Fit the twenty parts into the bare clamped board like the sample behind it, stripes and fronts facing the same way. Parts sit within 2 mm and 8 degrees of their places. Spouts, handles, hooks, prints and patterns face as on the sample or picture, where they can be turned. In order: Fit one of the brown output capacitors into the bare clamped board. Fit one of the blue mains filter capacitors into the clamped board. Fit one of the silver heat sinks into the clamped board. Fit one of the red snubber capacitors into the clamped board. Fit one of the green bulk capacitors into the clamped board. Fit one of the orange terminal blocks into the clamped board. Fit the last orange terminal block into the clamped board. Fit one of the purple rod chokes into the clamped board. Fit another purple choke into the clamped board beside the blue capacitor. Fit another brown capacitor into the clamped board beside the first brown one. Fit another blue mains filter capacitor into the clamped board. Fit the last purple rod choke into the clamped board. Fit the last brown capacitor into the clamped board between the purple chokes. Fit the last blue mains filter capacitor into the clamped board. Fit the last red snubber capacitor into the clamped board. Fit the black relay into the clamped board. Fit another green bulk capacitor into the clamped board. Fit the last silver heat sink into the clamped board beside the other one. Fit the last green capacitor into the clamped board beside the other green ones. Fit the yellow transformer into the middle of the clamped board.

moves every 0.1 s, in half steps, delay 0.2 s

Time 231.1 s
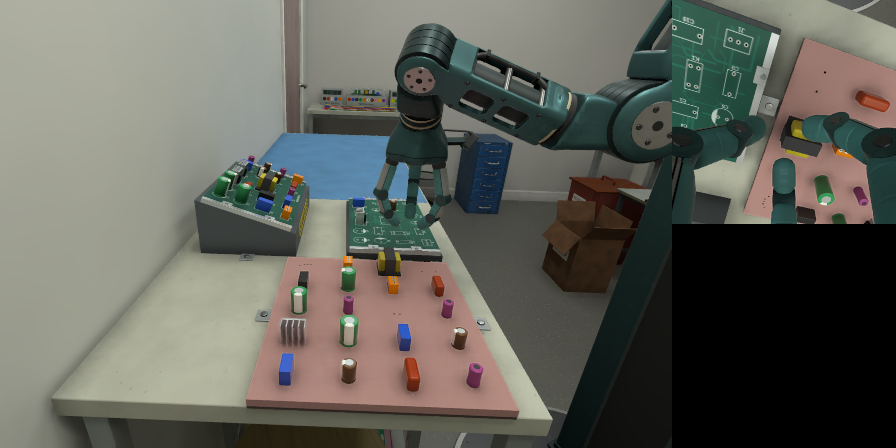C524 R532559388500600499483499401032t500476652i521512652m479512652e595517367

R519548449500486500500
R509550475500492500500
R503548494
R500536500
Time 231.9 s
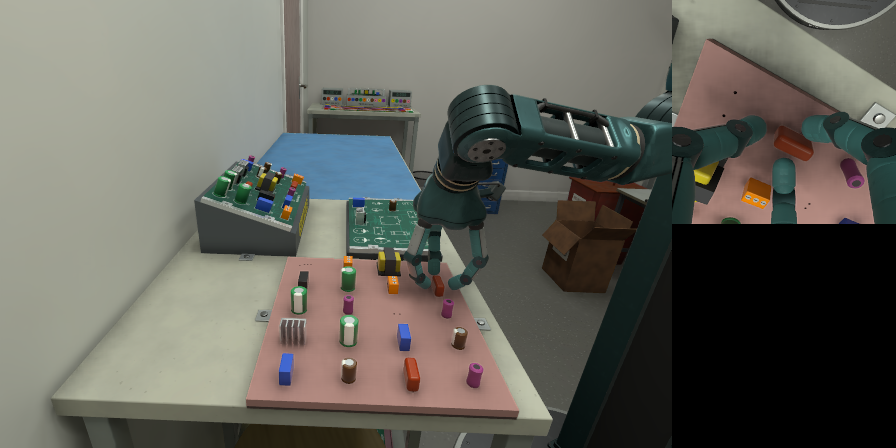C524 R538575374500600500497500400032t500476652i521512652m479512652e603519365

Rt500503500i498499500m502499500
Rt500505500i496498500m504498500
Rt500505500
Rt500505500i496498500m504498500
Rt500505500i496498500m504498500
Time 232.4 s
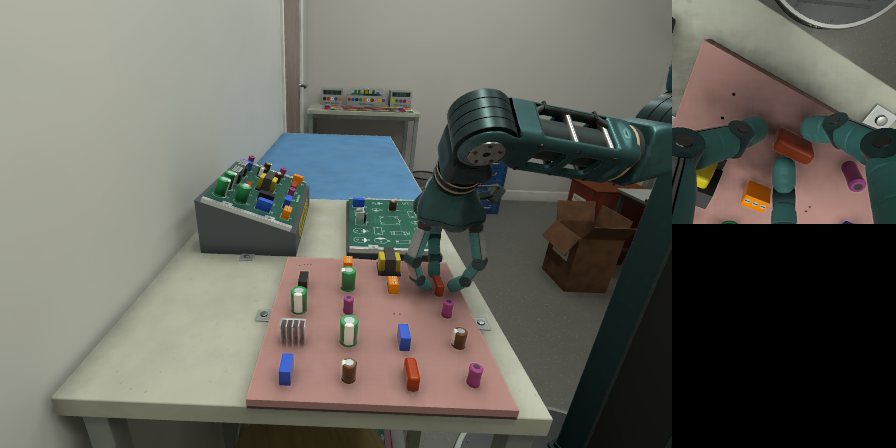C524 R538575374500600500497500400028t500478652i520511652m480511652e603519365

Rt500505500i496498500m504498500
Rt500505500i496498500m504498500
Rt500505500i496498500m504498500
Rt500505500i496498500m504498500
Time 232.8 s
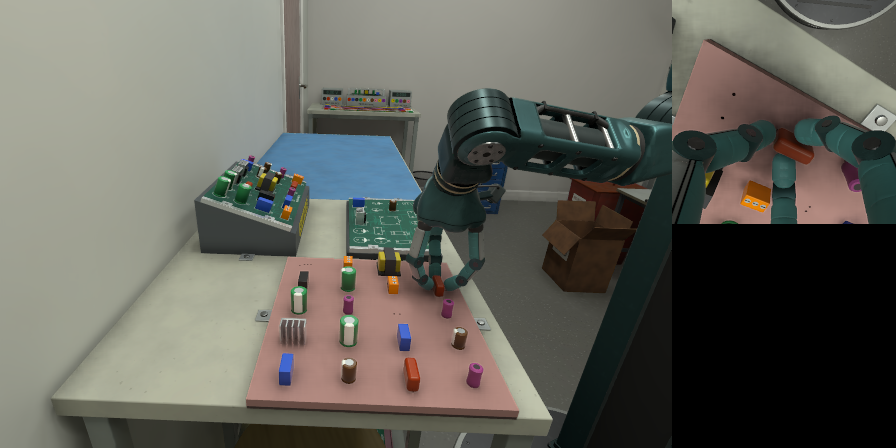C524 R538575374500600500497500400017t500485653i515509652m485509652e603519365

Rt500502498i497498498m503498498
Rt500505497i493496496m507496496
Rt500508495i489494493m511494493
R500498500
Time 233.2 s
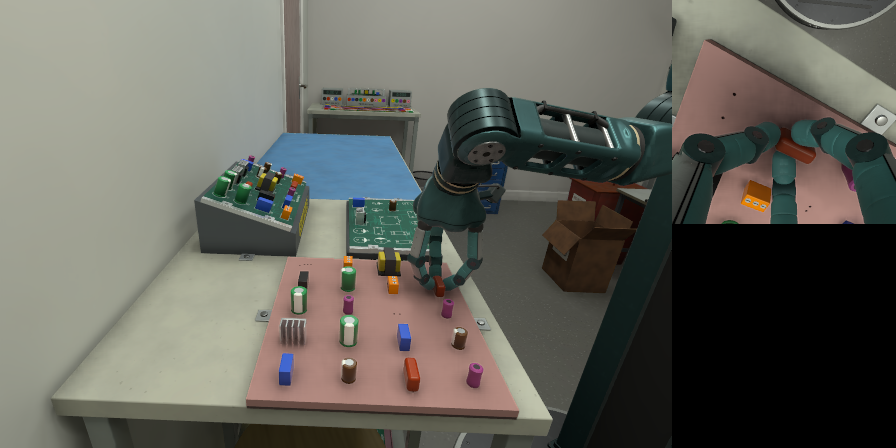C524 R538575374500600500497500400012t500488653i513508653m486508653e603519365

R500490500
R499478504
R493470521
R484468545498500500500
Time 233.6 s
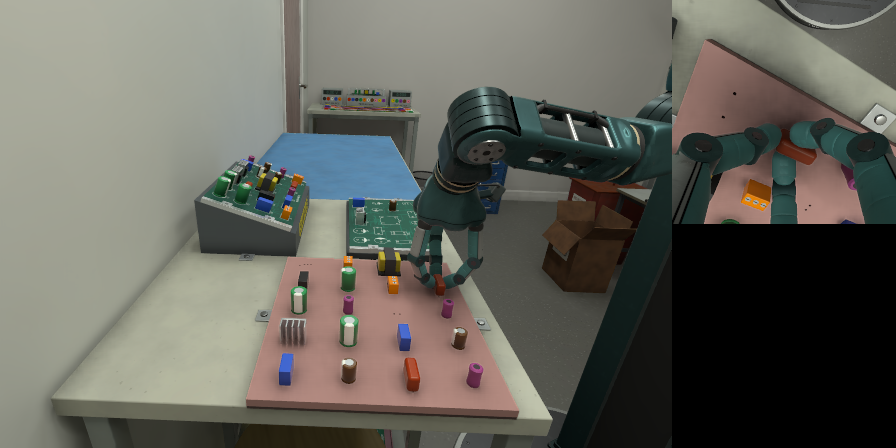C524 R538574374500600500497500400010t500489652i512507652m487507652e603519365

R475474570
R468482589498500500500
R466490602498500500500
R464498606498500500500
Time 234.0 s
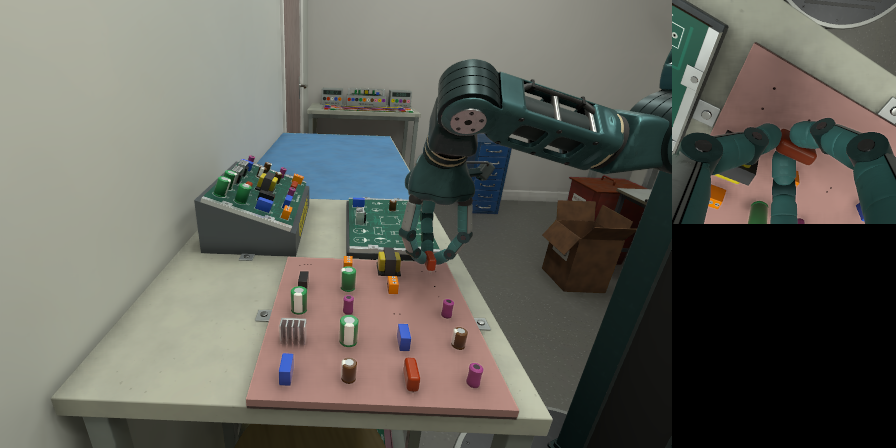C524 R534567386500600499497499400010t500489652i512507652m487507652e598518368

R466500602
R468500593500500500500
R473504580498500500500
R477506568
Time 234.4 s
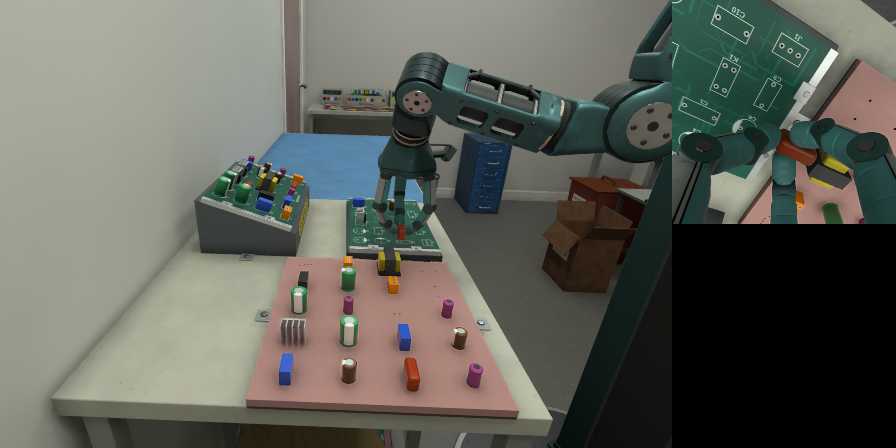C524 R526567408500600497497497400010t500489652i512507652m487507652e587515375

R483510553
R487512536
R495516519
R499516504
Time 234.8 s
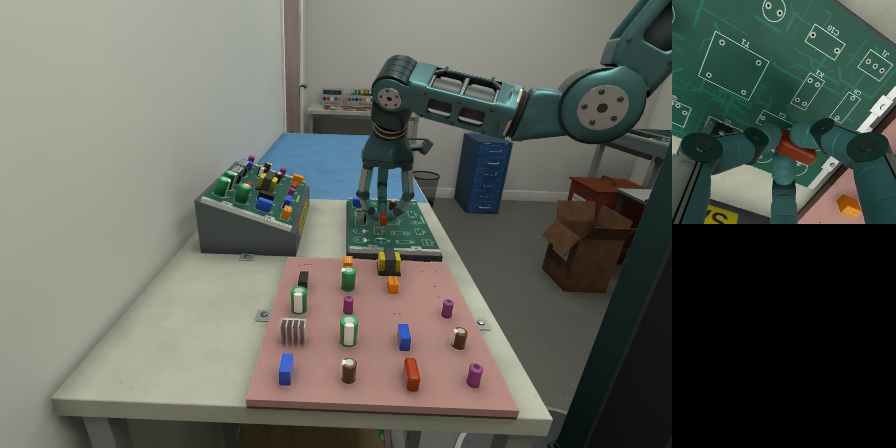C524 R522568421500600495497495400010t500489652i512507652m487507652e582512381

hold
R500502498
hold
hold
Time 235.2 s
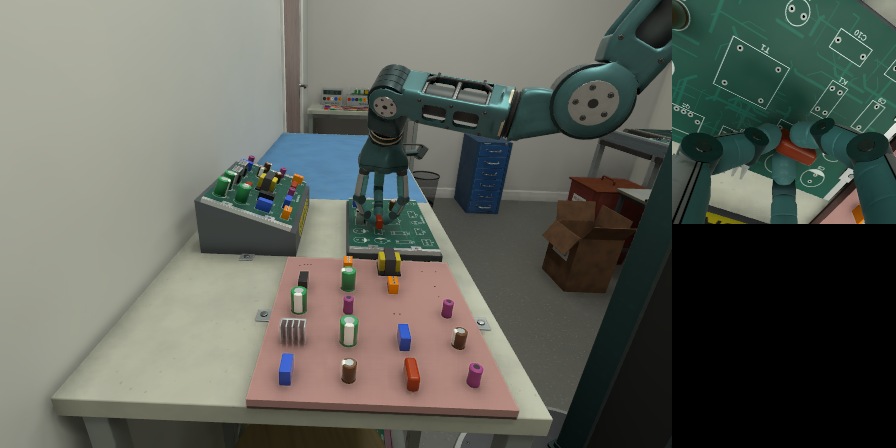C524 R521571423500600496497496400010t500489652i512507652m487507652e581511382

R500500500
R500502500502498502500
R500504500
R500506500
R500508500
R500510500
